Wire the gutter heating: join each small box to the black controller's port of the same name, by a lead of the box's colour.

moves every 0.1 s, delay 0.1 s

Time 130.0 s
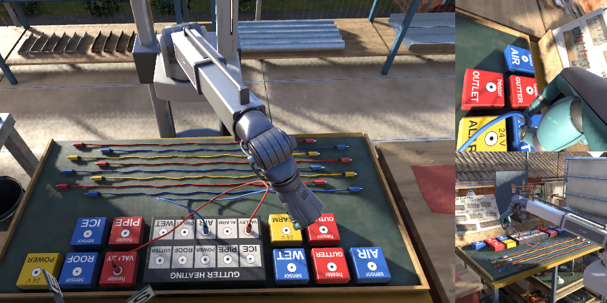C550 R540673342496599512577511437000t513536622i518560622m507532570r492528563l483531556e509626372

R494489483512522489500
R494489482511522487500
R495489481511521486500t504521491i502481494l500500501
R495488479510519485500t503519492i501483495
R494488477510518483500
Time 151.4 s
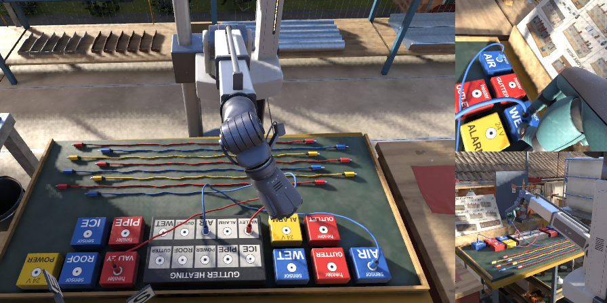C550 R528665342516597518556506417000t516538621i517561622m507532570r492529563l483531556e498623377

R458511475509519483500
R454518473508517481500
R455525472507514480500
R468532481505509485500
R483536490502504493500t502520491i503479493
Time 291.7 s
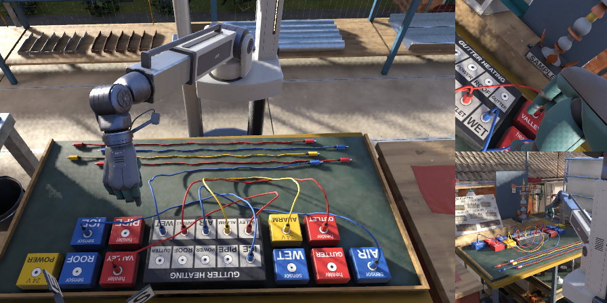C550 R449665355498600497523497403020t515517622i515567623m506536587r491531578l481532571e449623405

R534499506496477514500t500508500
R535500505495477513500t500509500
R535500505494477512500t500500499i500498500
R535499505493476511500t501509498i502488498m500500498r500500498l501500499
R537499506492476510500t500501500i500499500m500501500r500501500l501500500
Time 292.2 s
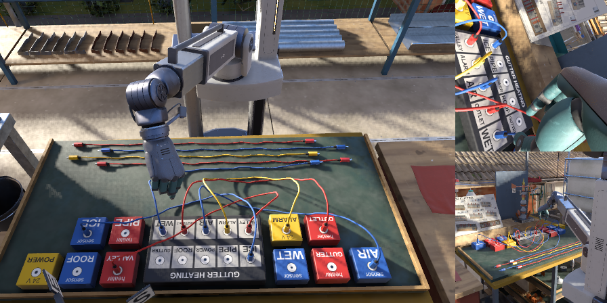C550 R467664358477595480563499423010t515525621i516563622m506536586r491531578l481532570e465624410

R538500506492476509500t500503501i500503501m500500501
R540501507492476508500t499501501i499506501
R541501507491475506500
R542501509490475505500r500499500
R542502510491475504500
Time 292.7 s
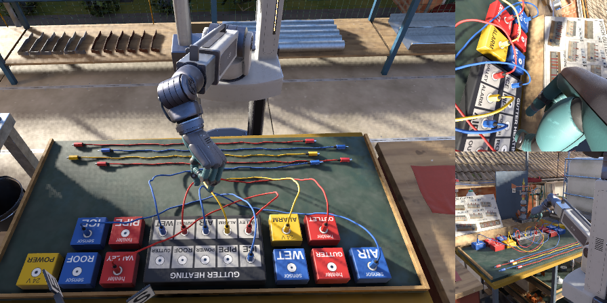C550 R490664362479586453591500460007t515528622i515565623m506536587r491532579l482532570e477627416

R543502512491475503500
R544502513491474502500r500500499
R544502515491474501500
R544502517492474500500
R544502518493474499500
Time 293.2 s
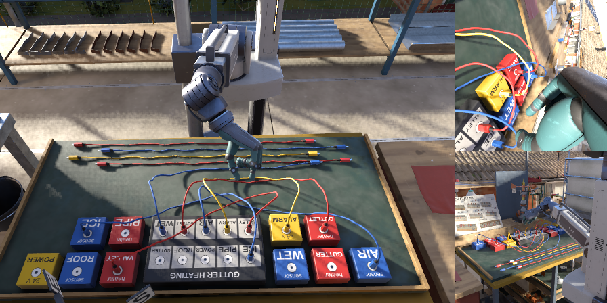C550 R515665370504575434600502507007t515529622i515565623m506536587r491531578l482532570e488631421

R544502520494473499500
R543503523494473498500
R542504525495473497500
R541506526496473497500
R540509527496473498500
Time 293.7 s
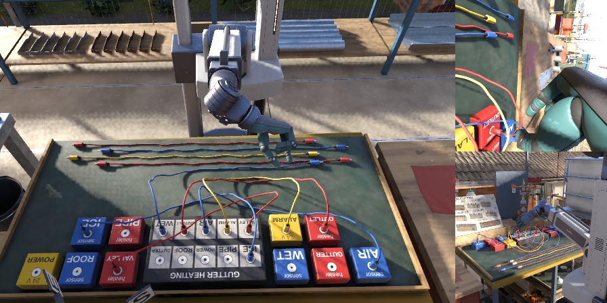C550 R540666383539566436584503554007t515529622i515565623m506536587r491531578l482532570e498636422

R538512529497472498500
R536516530498472497500
R534522530499472497500
R531530531500472499500
R528537530500474499500
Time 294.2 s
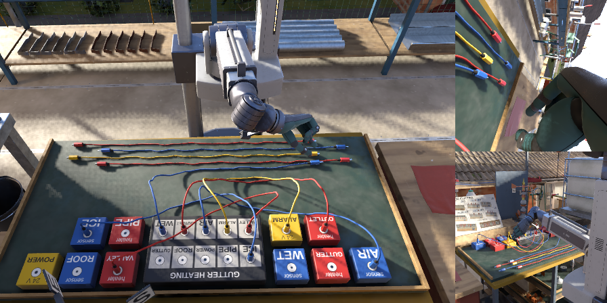C550 R561676402569561461546504589007t515529622i515565623m506536587r491531578l482532570e512645419

R521538523501479499500
R513535516501485500500
R507529509501491501500
R503521504501496501500
R500511501
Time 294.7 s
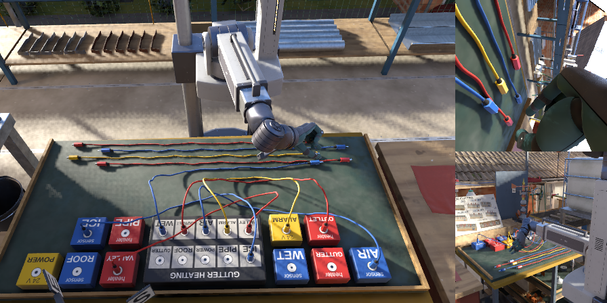C550 R569693411577561480523504597007t515529622i515565623m506536587r491531578l482532570e520659417

hold
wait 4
R498500499
hold
hold
hold
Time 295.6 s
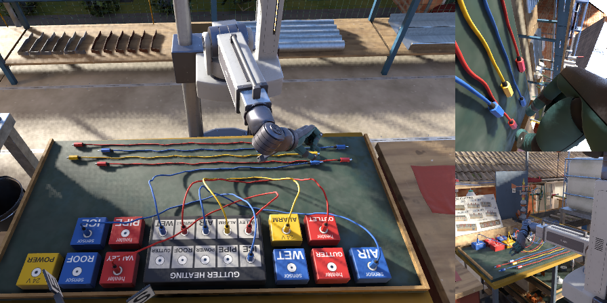C550 R568694411576561480523504597007t515529622i515565623m506536587r491531578l482532570e520660417

R499511500500503500500
R499522501500505499500
R499522501500505499500
R499517500500504500500
R499513499
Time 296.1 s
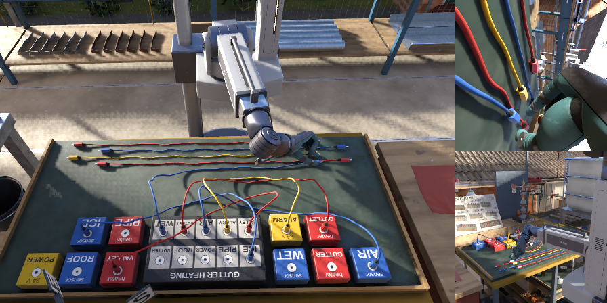C550 R568703411575560474530503595007t515529622i515565623m506536587r491531578l482532570e519667421

R499510499
R499506499
R499504499
R499503499
R499502499i500501500
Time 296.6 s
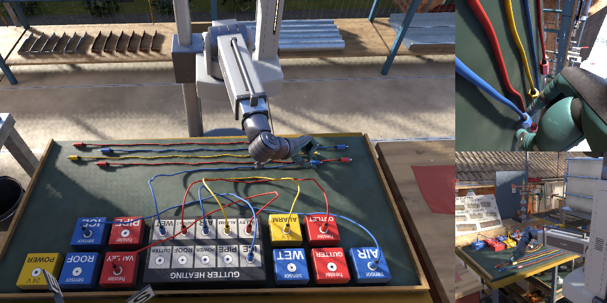C550 R568706411575561474530503595007t515529622i515565623m506536587r491531578l482532570e519670421

R499502499
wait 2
Rt500504500i500497500
Rt500505500i501495499
Rt500505500
Rt500505500i501496499
Rt500504500i500499500
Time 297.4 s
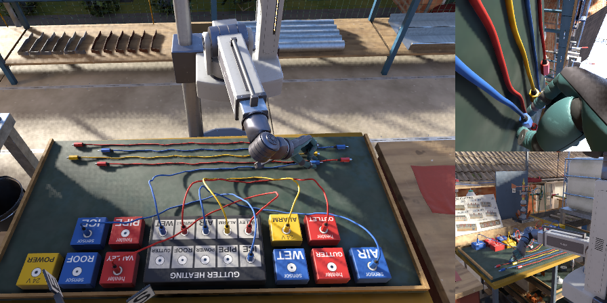C550 R568706411575560474530503595002t515533622i515565622m506536587r491531578l482532570e519670421

Rt500502500
Rt500499500i500499500
Rt501507497i501495499m500500499
Rt503522491i503480495m500499496r500499496l501500497
Rt505533483i506467488m500498496l501499496
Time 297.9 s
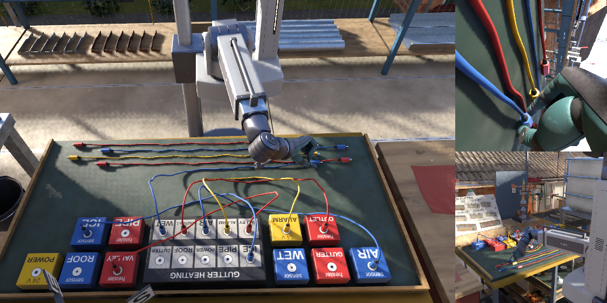C550 R568706411575560474530503595000t515536621i515565623m506536587r491531578l482532570e519670421

Rt505533481i507464485m500498496r500499496l502499496
R499502499t506532481i507463484m501498496r500499496l502499496
R499503499m501498496r500499496l502500496
Ri507464485m501498496r500499496l501499496
Rt507532481m500499496r500499496l501499496
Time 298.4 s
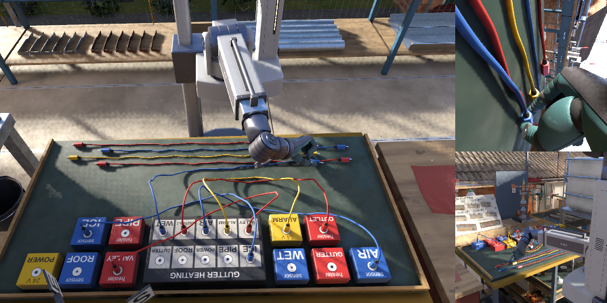C550 R568706411575560474530503595000t514540620i515564622m507535582r492530572l484531563e519670421

Rm500499496r500499496l500500497
hold
Rt507533481i507463484m500499496r500499496l500500498
hold
Rm500499496r500500496l500501498
Rm500499496
hold
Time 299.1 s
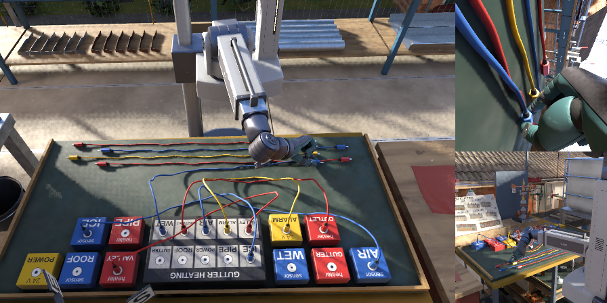C550 R568706411575560474530503595000t513541620i515564623m507534576r492528566l483531557e519670421

R498502499m500499496r500500497
R498501499m500499496
R499500499
R499499499
R499497499
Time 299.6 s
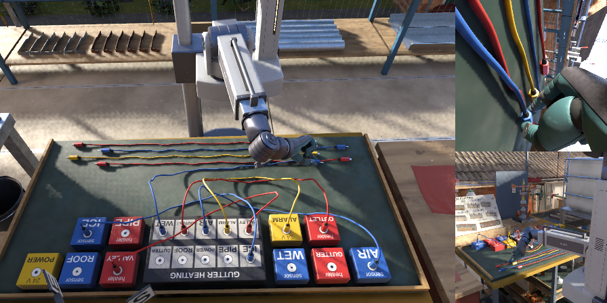C550 R568706411575561474530503595000t513541620i515564622m507533571r492528564l483531556e519670421

R499495499
R498493499t505525487i505470489m500500498
R498490499t503517493i503479494r500500498l501500499
R497487499t503514494i502482495l501500500
R497489499
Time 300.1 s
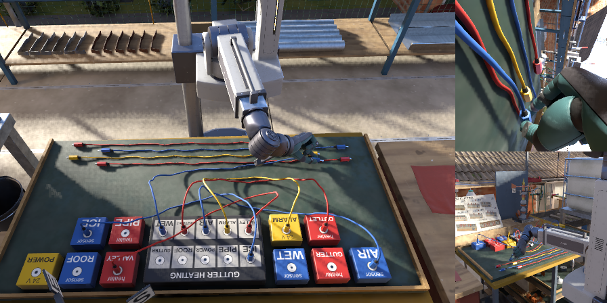C550 R567701411575561474530503595000t515547619i517556621m507533570r492528563l483531555e518666421

R498494499t502514495i502486495
Rt503517492i503482493r499501499l500500501
Rt500495503i500501500m500504517r499503515l499501515
Rt500497503i500499500
Rt500498502i499499500
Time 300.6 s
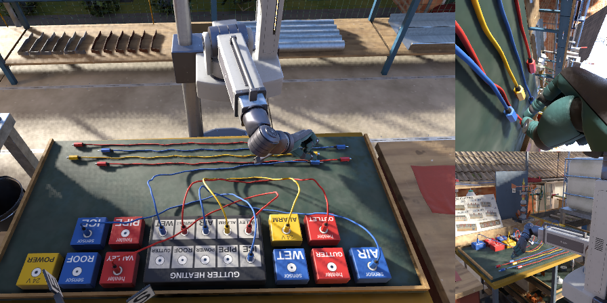C550 R567700411575561474530503595000t516543622i517557621m507535579r492530575l482531566e518665421

R500498499t499492500i499504501m500502505l500501502
R501491500500501500500t499489499i499508501m500501503l500501502
R502486501500502500500t499488500i499509502
R501486501t499492500i499506501m500500503
R501490500500501500500l500500501
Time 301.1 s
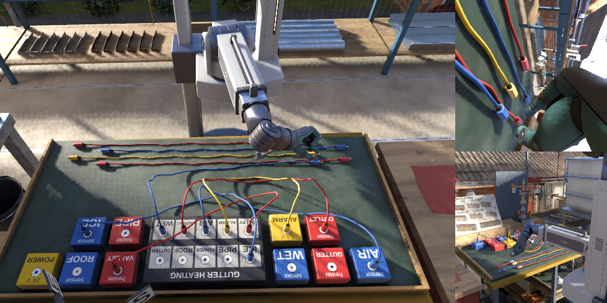C550 R568695412574561473532504595005t515530622i516565623m507536585r491531579l482533570e519661422

R500495500
hold
R499500499
hold
R500504499
R500514499500499499500
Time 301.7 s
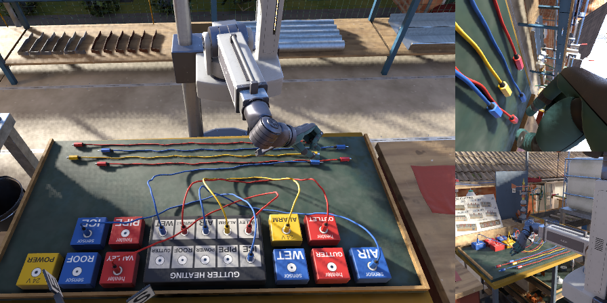C550 R568694412574561472532504595007t515529622i515566623m507536587r491531579l482532571e519660422

R499523498500498499500
R499523498
R499518499
R499513499
R499509499
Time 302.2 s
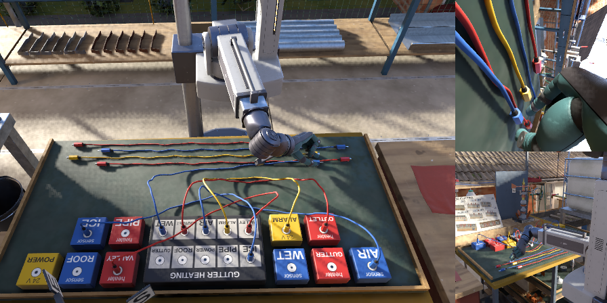C550 R568704411575560474531503595007t515529622i515566623m507536587r491531579l482532571e519669421

R499506499
R499504500
R499503499
R499503499
hold
